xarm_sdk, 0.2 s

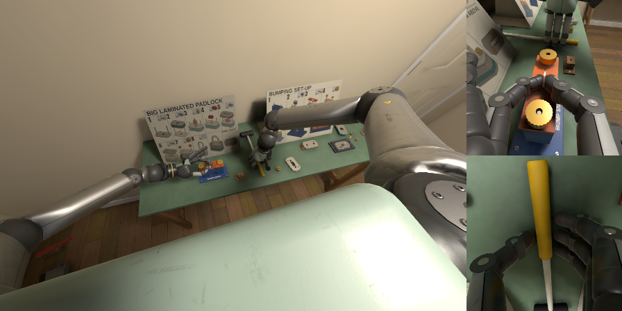R 464 -262 868, 5 0 -100, 2 100 1, 23, tips 0 -22 145, 23 21 146, 0 20 147, -23 20 146. L 482 -4 953, 6 -95 -31, -100 -6 -3, 0, tips 0 7 144, 23 -82 144, 0 -6 146, -23 -87 142. Base. Head -16 58. Camera 120 -19 1599, 50 -15 -85, -28 -96 0
right.set_servo_cartesian([463.8, -262.2, 868.3, 179.7, 2.6, 178.8])
right.set_gripper_position(158)
right.move_thumb(0.0, -21.6, 144.9)
right.move_index(23.0, 20.9, 146.2)
right.move_middle(0.0, 19.5, 146.9)
right.move_ring(-23.0, 19.9, 146.5)
left.set_servo_cartesian([481.9, -4.5, 952.5, -174.1, -72.1, -92.4])
left.set_gripper_position(0)
left.move_thumb(0.0, 7.2, 144.3)
left.move_index(23.0, -81.9, 143.9)
left.move_middle(0.0, -5.9, 145.7)
left.move_ring(-23.0, -86.7, 141.6)
base.move(0.0, 0.0, 0.0)
head.move(-16.4, 58.5)

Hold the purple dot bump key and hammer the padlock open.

right.set_servo_cartesian([463.4, -263.4, 866.4, 179.9, 2.7, 178.8])
right.set_gripper_position(92)
right.move_thumb(0.0, -16.6, 144.9)
right.move_index(23.0, 17.1, 147.1)
right.move_middle(0.0, 13.5, 146.9)
right.move_ring(-23.0, 14.9, 146.5)
left.set_servo_cartesian([481.5, -4.0, 951.7, -174.3, -72.0, -92.1])
left.move_thumb(0.0, -13.2, 132.1)
left.move_index(23.0, -81.7, 144.0)
left.move_middle(0.0, 25.8, 124.7)
left.move_ring(-23.0, -88.7, 140.1)
head.move(-16.2, 58.4)
